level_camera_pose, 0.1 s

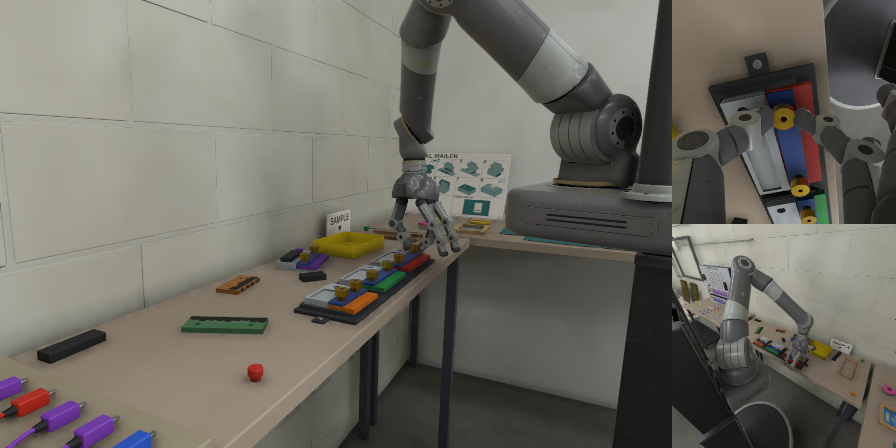R 200 233 1106, 4 100 -3, 74 -5 -67, 16, tips 0 -21 175, 30 95 176, 0 18 177, -30 95 176. Base. Camera 1085, 0 17 99, 100 -1 0
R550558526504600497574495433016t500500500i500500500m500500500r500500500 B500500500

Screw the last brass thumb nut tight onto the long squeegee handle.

R550558527504600497573495431001t500521491m500468484
